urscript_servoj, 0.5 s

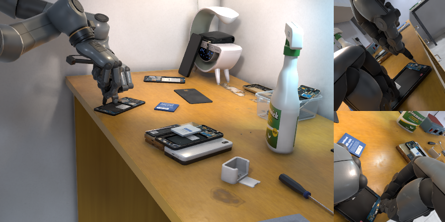R joints 14 6 -46 87 -22 -102 106, 495 -93 59, 1 1 -100, 48 -88 0, 0, tips 20 40 122, 24 52 123, 6 57 125, -14 43 56. L joints 37 11 -35 50 100 -60 -92, 547 -54 16, 0 -47 -88, 1 88 -47, 0, tips 24 -44 81, 23 -39 120, 6 -44 75, -13 -40 67. Torso joints 721. Base. Camera 20 -1060 377, 54 78 -32, 83 -56 4
servoj([0.2371, 0.1087, -0.7956, 1.5169, -0.3784, -1.7862, 1.8494]) # right
rq_move(255) # right
set_thumb([0.020, 0.040, 0.122]) # right
set_index([0.024, 0.052, 0.123]) # right
set_middle([0.006, 0.057, 0.125]) # right
set_ring([-0.014, 0.043, 0.056]) # right
servoj([0.6464, 0.1923, -0.6032, 0.8645, 1.7508, -1.0451, -1.6132]) # left
rq_move(255) # left
set_thumb([0.024, -0.044, 0.081]) # left
set_index([0.023, -0.039, 0.120]) # left
set_middle([0.006, -0.044, 0.075]) # left
set_ring([-0.013, -0.040, 0.067]) # left
set_torso([0.721])
set_base([0.000, 0.000, 0.0000])

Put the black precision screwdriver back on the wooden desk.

servoj([0.2810, -0.0004, -0.7245, 1.3808, -0.3870, -1.8958, 2.0268]) # right
set_thumb([0.020, 0.062, 0.112]) # right
set_index([0.023, 0.044, 0.119]) # right
set_middle([0.006, 0.039, 0.115]) # right
servoj([0.6587, 0.1763, -0.5970, 0.8152, 1.7544, -1.0500, -1.6451]) # left
set_thumb([0.023, -0.044, 0.080]) # left
set_index([0.023, -0.035, 0.118]) # left
set_middle([0.006, -0.044, 0.076]) # left
set_base([0.000, 0.000, 0.0006])
